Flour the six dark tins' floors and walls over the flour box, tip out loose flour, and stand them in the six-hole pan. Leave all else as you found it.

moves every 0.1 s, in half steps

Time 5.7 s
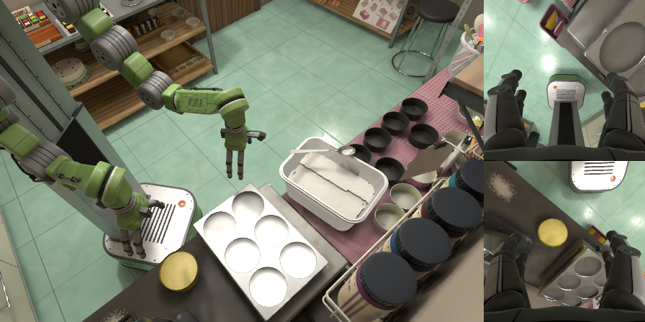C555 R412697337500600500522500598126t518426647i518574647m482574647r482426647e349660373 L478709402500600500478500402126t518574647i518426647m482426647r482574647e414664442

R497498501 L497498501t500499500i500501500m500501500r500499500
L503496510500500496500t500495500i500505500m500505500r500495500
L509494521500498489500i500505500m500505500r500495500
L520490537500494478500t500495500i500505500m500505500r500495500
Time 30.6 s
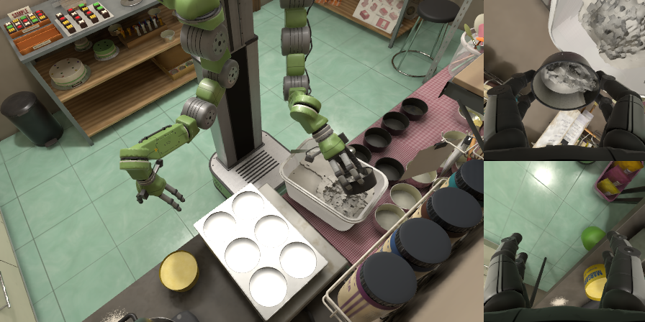C555 R405735379500600500597500474126t518426647i518574647m482574647r482426647e444693443 L565701372554553435531560574088t519554647i518450647m482448647r482556646e533705480

L493486502450498445500
L493480497480506418500
L491470496506504400500
L491462495524498391500
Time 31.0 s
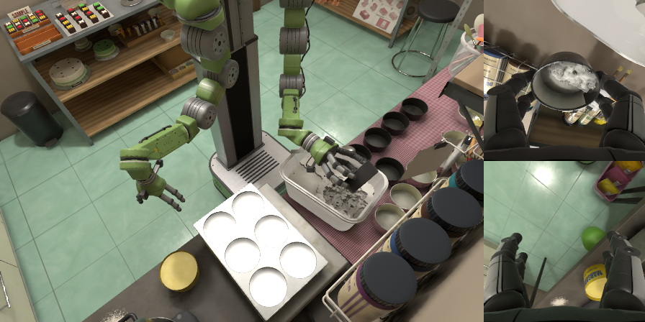C555 R405735379500600500597500474126t518426647i518574647m482574647r482426647e444693442 L564694371569501427566540563088t519554647i518450647m482448647r482556646e530712490

L495468496546496395500
L500486500565492407500
L505510504579488421500
L506532502588488430500
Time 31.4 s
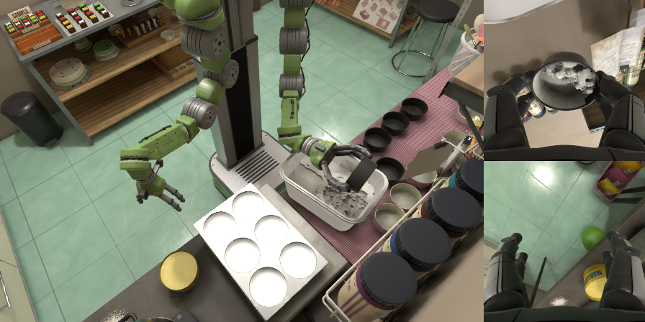C555 R405735379500600500597500474126t518426647i518574647m482574647r482426647e444693443 L564693370569491428564459566088t519554647i518450647m482448647r482556646e530712491

L506546502595490435500
L504552501598494438500
L504546501598502438500
L502538501597512440500
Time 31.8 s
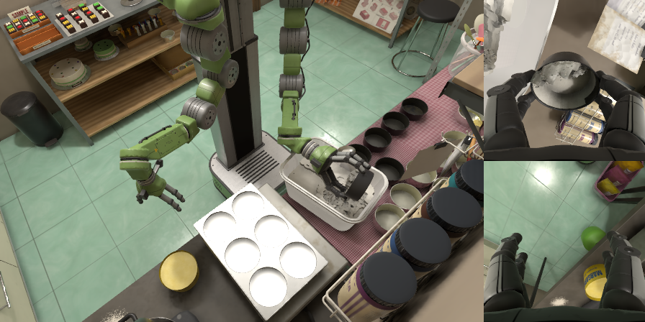C555 R405735379500600500597500474126t518426647i518574647m482574647r482426647e444693442 L565704370570510429529405515088t519554647i518450647m482448647r482556646e530711490

L501524503598520438500
L499512504596524438500
L499504502594528437500
L497500501595528435500
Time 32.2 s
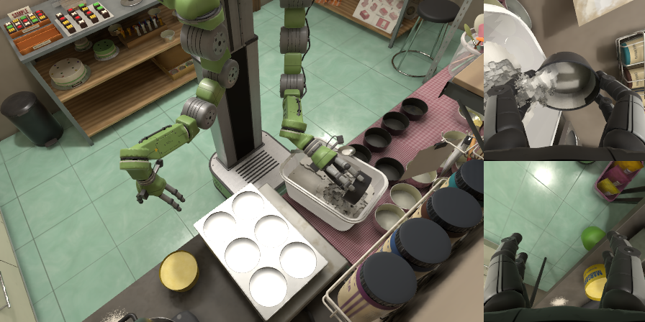C555 R405735379500600500597500474126t518426647i518574647m482574647r482426647e444693443 L565708370566527430488412455088t519554647i518450647m482448647r482556646e531710488

L496498500593530434500
L496498499592530432500
L496498499590530431500
L496498500590530431500
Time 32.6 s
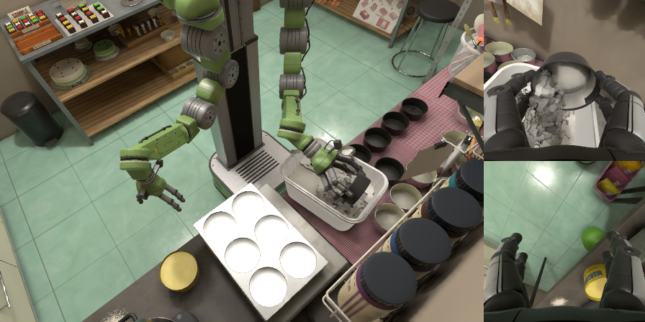C555 R405735379500600500597500474126t518426647i518574647m482574647r482426647e444693442 L564708369569539439440486422088t519554647i518450647m482448647r482556646e529705482

L496496500588530430500
L497494501587530428500
L496490500586532425500
L496488500584530425500
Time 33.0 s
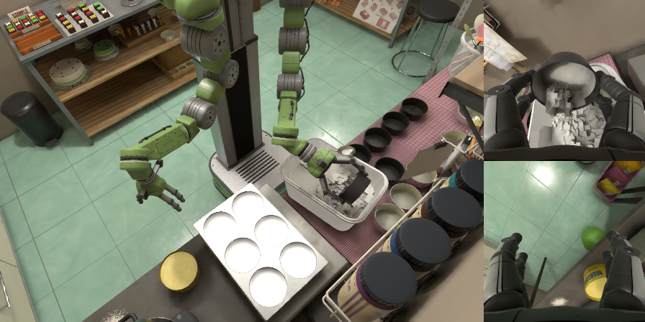C555 R405735379500600500597500474126t518426647i518574647m482574647r482426647e444693443 L563707369577535447439564453088t519554647i518450647m482448647r482556646e527701477

L497494503582528424500
L497498503581528421500
L499498504581528421500
L499490504580528419500
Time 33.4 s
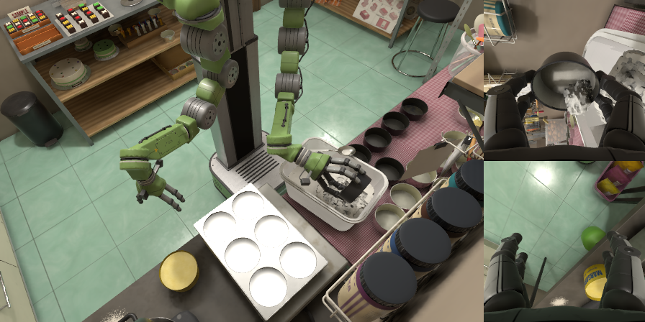C555 R405735379500600500597500474126t518426647i518574647m482574647r482426647e444693443 L563706369583519447486598513088t519554647i518450647m482448647r482556646e525701477

L500474504575526415500
L502460507566522414500
L503458510553518426500
L503466510538510450500
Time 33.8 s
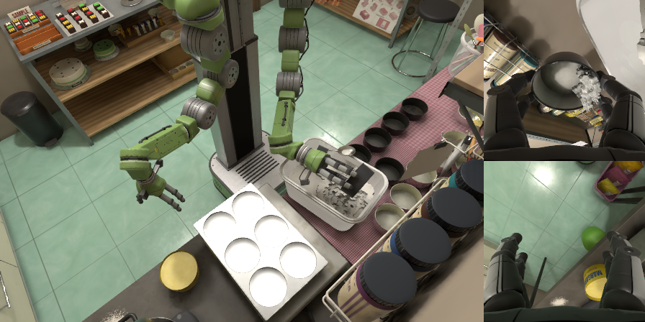C555 R405735379500600500597500474126t518426647i518574647m482574647r482426647e444693443 L563698370579498438543574552088t519554647i518450647m482448647r482556646e527704484

L507490509504498506500
L511512511473486560500
L511518511451476586500
L511514511438470590500
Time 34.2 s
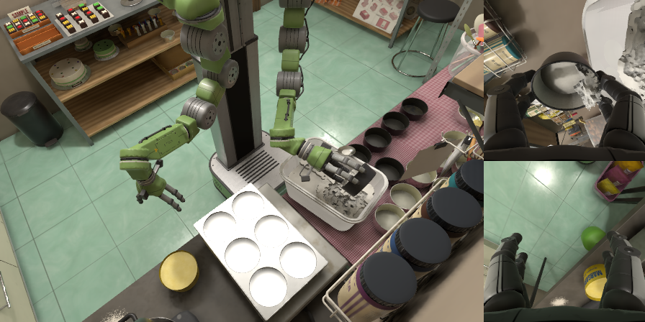C555 R405735379500600500597500474126t518426647i518574647m482574647r482426647e444693442 L565701371582520446502593536088t519554647i518450647m482448647r482556646e527702481

L509508510428468584500
L509504510421466579500
L509502510418466576500
L509494510419466574500
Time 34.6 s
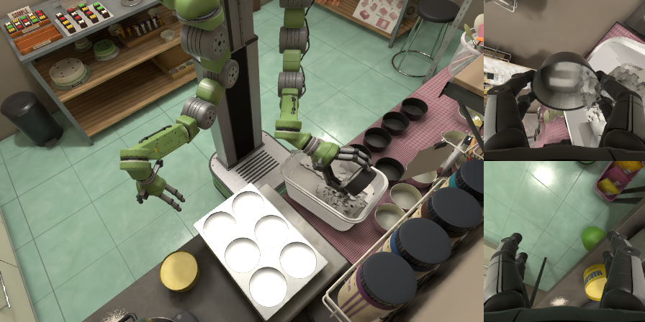C555 R405735379500600500597500474126t518426647i518574647m482574647r482426647e444693443 L567703373577537448445580475088t519554647i518450647m482448647r482556646e528700479

L508484512417466574500
L508470512416468569500
L507454511416478554500
L503442510415486532500
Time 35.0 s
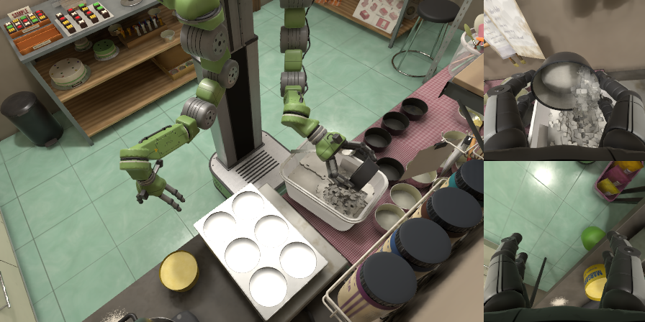C555 R405735379500600500597500474126t518426647i518574647m482574647r482426647e444693443 L568695374570536439430519431088t519554647i518450647m482448647r482556646e531703482

L499442508414496506500
L496444505414504485500
L494448504417512475500
L493452502422516475500
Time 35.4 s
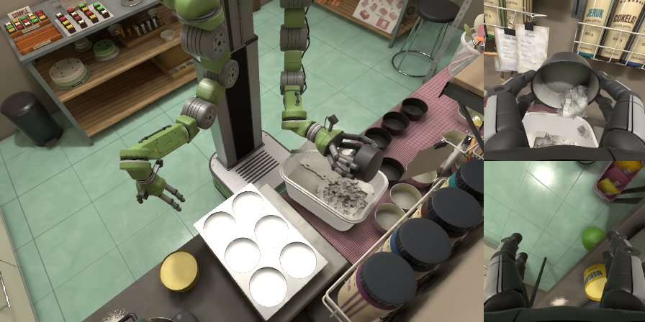C555 R405735379500600500597500474126t518426647i518574647m482574647r482426647e444693442 L568682375568489428427482434088t519554647i518450647m482448647r482556646e532711493

L494452500426524485500
L496446500430532499500
L497450501441532508500
L499460502459526512500
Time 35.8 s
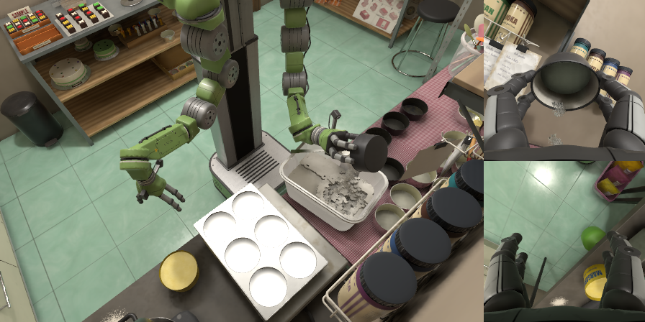C555 R405735379500600500597500474126t518426647i518574647m482574647r482426647e444693442 L566672374555458428418459461088t519554647i518450647m482448647r482556646e534713495

L501476503477516511500
L501488503490506505500
hold
hold
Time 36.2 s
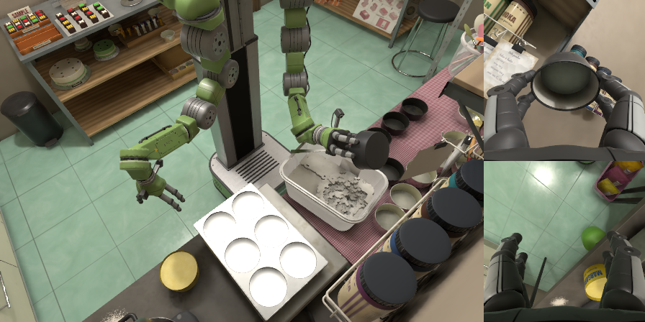C555 R405735379500600500597500474126t518426647i518574647m482574647r482426647e444693442 L566669374552453429417451472088t519554647i518450647m482448647r482556646e535713495

hold
hold
hold
hold
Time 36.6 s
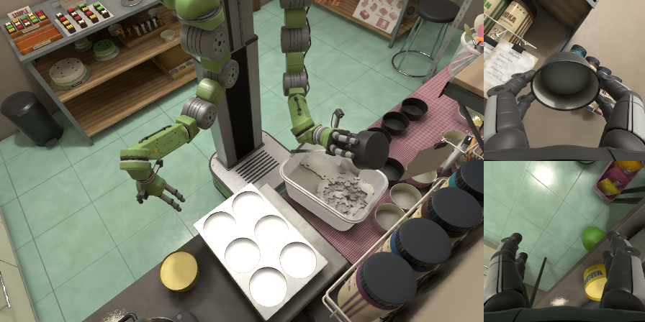C555 R405735379500600500597500474126t518426647i518574647m482574647r482426647e444693442 L566669374552453429417451472088t519554647i518450647m482448647r482556646e534713495

L489498502501506509500
L474498501501512520500
L454496502504518536500
L437496502508522552500
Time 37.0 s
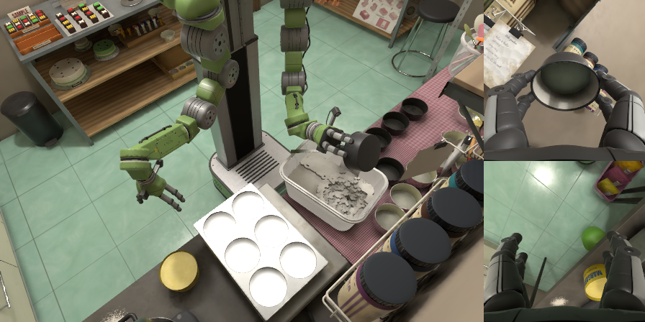C555 R405735379500600500597500474126t518426647i518574647m482574647r482426647e444693442 L560669374553465423426436478088t519554647i518450647m482448647r482556646e533713496

L419496500511526568500
L406500495511528579500
L398504494513526584500
L398508494515522587500
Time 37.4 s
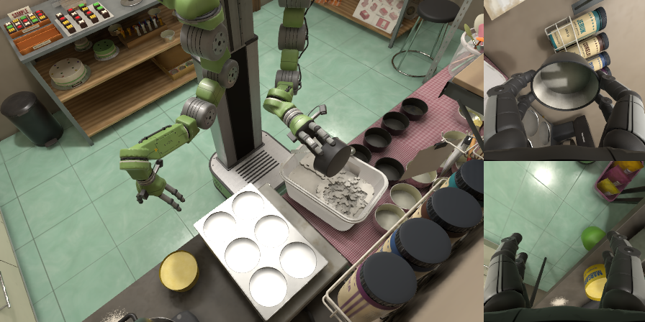C555 R405735379500600500597500474126t518426647i518574647m482574647r482426647e444693442 L539671372547502412469407481088t519554647i518450647m482448647r482556646e527710493

L398512494518514588500
L400516493521508587500
L400522493523498586500
L402530493529490583500
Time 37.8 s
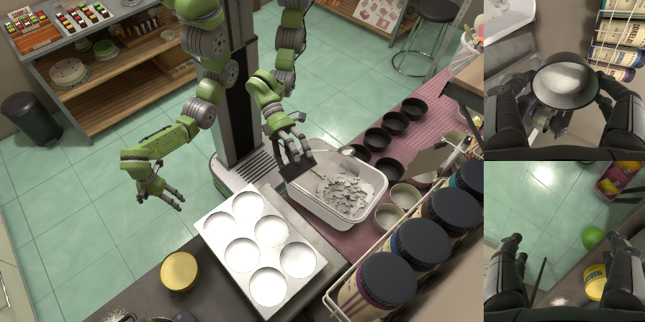C555 R405735379500600500597500474126t518426647i518574647m482574647r482426647e444693442 L517677370530542414530410467088t519554647i518450647m482448647r482556646e519701482

L404538494534484579500
L407544493540478577500
L411554492544470572500
L417564493548464565500
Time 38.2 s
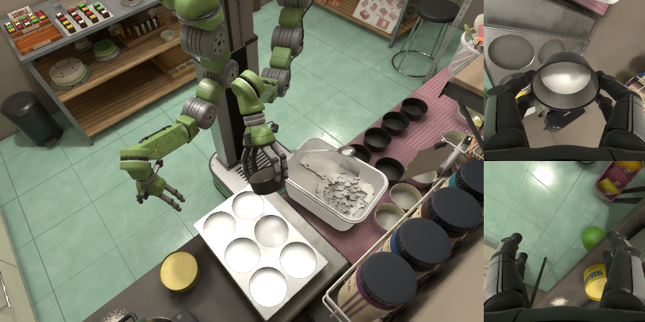C555 R405735379500600500597500474126t518426647i518574647m482574647r482426647e444693443 L496689369512576436577452457088t519554647i518450647m482448647r482556646e512687469

L430578493554460556500
L445584492555460546500
L462582494549464535500
L475572497540470525500
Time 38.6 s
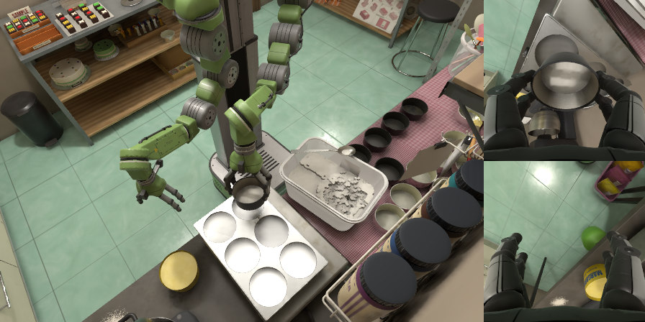C555 R405735379500600500597500474126t518426647i518574647m482574647r482426647e444693443 L485705368500595468595490470088t519554647i518450647m482448647r482556646e510672456

L489552500526480516500
L497530503512490507500
L500516504505496504500
hold
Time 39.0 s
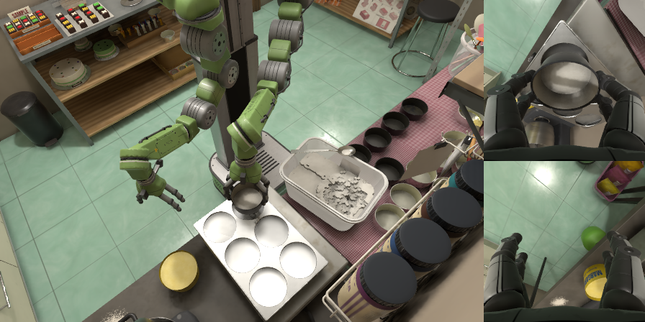C555 R405735379500600500597500474126t518426647i518574647m482574647r482426647e444693443 L483713368495598481598501480088t519554647i518450647m482448647r482556646e510666452

hold
hold
L499504502
L499512504499502497500
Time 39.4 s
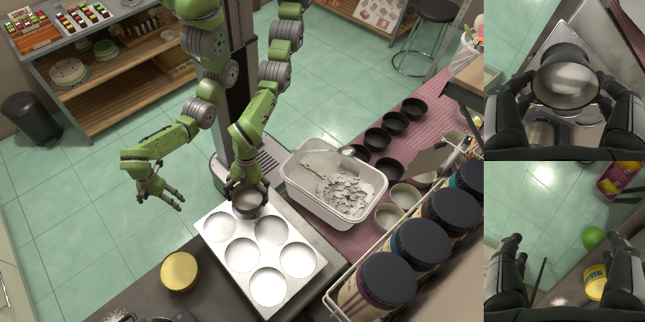C555 R405735379500600500597500474126t518426647i518574647m482574647r482426647e444693443 L483714368495598481598501479088t519554647i518450647m482448647r482556646e510666452

L496522505
L496530505
L499530504
L500528504
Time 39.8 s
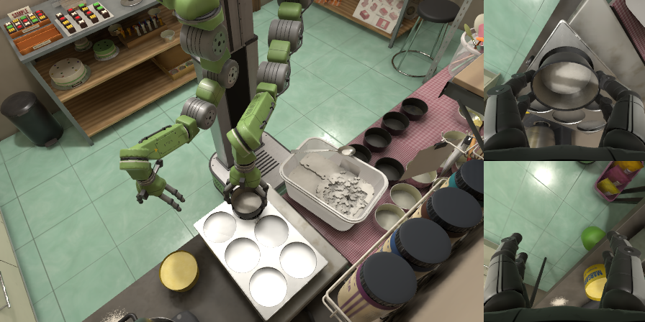C555 R405735379500600500597500474126t518426647i518574647m482574647r482426647e444693443 L482720368495598481598500478088t519554647i518450647m482448647r482556646e510668453

L500524504
L500520504
L500512504
L501508503
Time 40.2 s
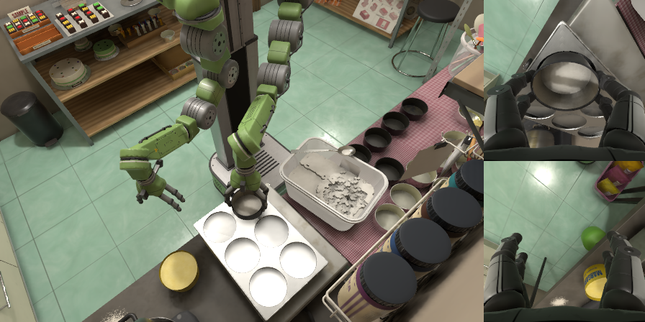C555 R405735379500600500597500474126t518426647i518574647m482574647r482426647e444693443 L482724368495598480598500478088t519554647i518450647m482448647r482556646e510670454

hold
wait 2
L500500504t499491500i500515500m500515500r500483501
Lt500501500i500500501m500500501r500500501
Li500499500m500499500r500501500
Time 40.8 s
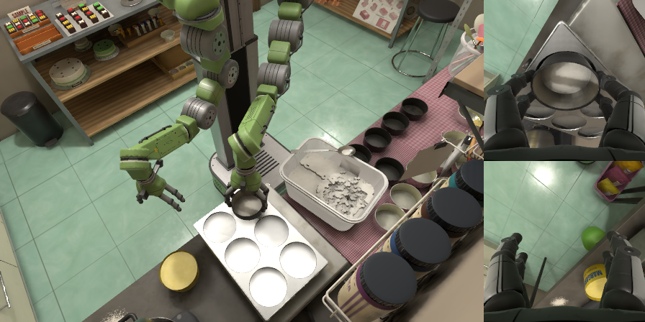C555 R405735379500600500597500474126t518426647i518574647m482574647r482426647e444693443 L482725368495598480598501479092t519556647i518448647m482446647r482558647e510670454

L500498504t500501500i500499500m500499500r500501500
Lt500501500i500498500m500499500r500501500
L501496503t500502500i500498500m500498500r500502500
L501494503t500508500i500489500m500492500r500507500
L501492503t499507500i500489500
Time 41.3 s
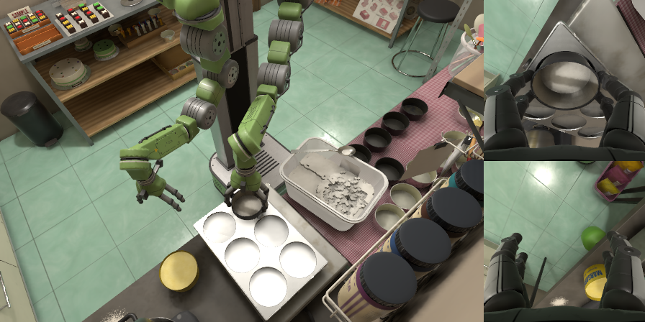C555 R405735379500600500597500474126t518426647i518574647m482574647r482426647e444693443 L482725368495598481598500479099t520559647i518444647m482443647r482561647e510670454

L500486504t499504500i500493500r500503500
L500478504r500499500
L500458504
L504440506
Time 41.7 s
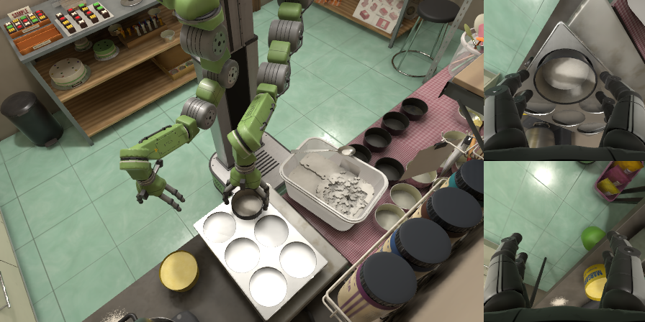C555 R405735379500600500597500474126t518426647i518574647m482574647r482426647e444693443 L482720368495598480598500478110t519563647i518437647m482438647r482563647e510669453

L521434512500502500500
L542440520500504500500t500503500i500497500m500497500r500503500
L569454532500506500500i500496500m500496500
L593472541500508500500r500503500
